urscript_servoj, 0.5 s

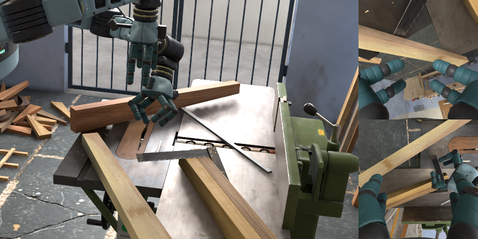R joints 115 28 -97 75 -70 100 137, 529 -142 335, 0 0 -100, 0 100 0, 112, tips 19 -66 131, 19 66 131, -19 66 131, -19 -66 131. L joints 81 10 -84 59 -71 70 10, 544 -71 160, -12 -55 -83, 85 -48 20, 38, tips 19 28 112, 19 -27 112, -19 -27 112, -19 27 112. Torso joints 702. Camera 744 -1552 818, -7 92 -39, 99 11 8
servoj([2.0048, 0.4928, -1.6986, 1.3048, -1.2246, 1.7466, 2.3905]) # right
rq_move(0) # right
set_thumb([0.019, -0.066, 0.131]) # right
set_index([0.019, 0.066, 0.131]) # right
set_middle([-0.019, 0.066, 0.131]) # right
set_ring([-0.019, -0.066, 0.131]) # right
servoj([1.4170, 0.1805, -1.4603, 1.0242, -1.2386, 1.2248, 0.1719]) # left
rq_move(167) # left
set_thumb([0.019, 0.028, 0.112]) # left
set_index([0.019, -0.027, 0.112]) # left
set_middle([-0.019, -0.027, 0.112]) # left
set_ring([-0.019, 0.027, 0.112]) # left
set_torso([0.702])

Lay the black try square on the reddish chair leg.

servoj([2.0033, 0.4952, -1.7051, 1.3109, -1.2240, 1.7384, 2.3919]) # right
servoj([1.4125, 0.1786, -1.4624, 1.0207, -1.2398, 1.2215, 0.1676]) # left
set_torso([0.647])
